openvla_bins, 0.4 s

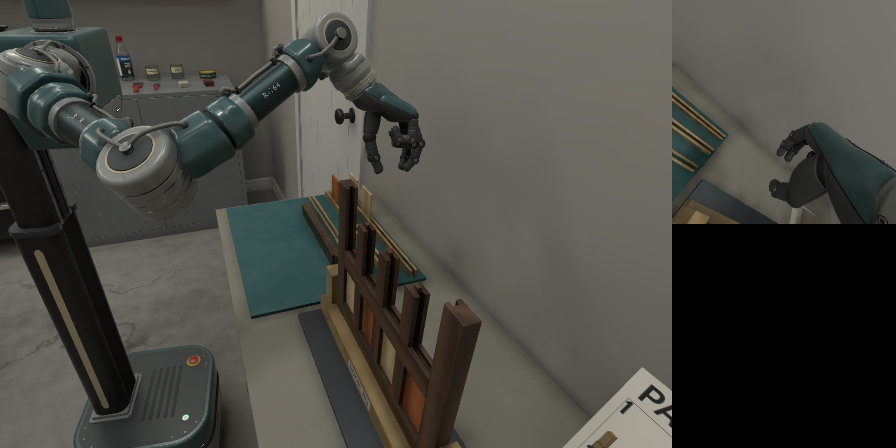R 98 -105 692, 8 96 26, 95 -15 28, 34, tips 15 22 125, 24 71 126, 6 71 126, -10 41 66, -22 39 60. Base. Camera 571, 1 -86 -51

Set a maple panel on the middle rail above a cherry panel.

129 114 202 122 128 126 90 128 128 128 128 128 128 128 128 128 128 128 128 128 128 128 128 128 128
